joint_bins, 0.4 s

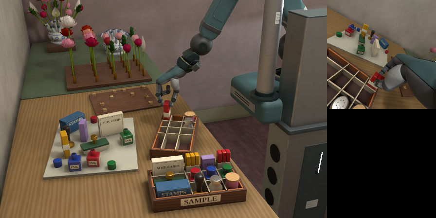R joints -77 15 137 -10 14, 138 435 101, -14 6 -99, 42 91 0, 6, tips 16 33 124, 15 63 125, 7 45 62. Torso joints 618. Base. Camera -974 740 637, 87 -23 -44, -26 -96 -2

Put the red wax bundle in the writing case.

128 134 128 122 128 0 128 128 128 128 128 128 128 128 128 128 128 128 128
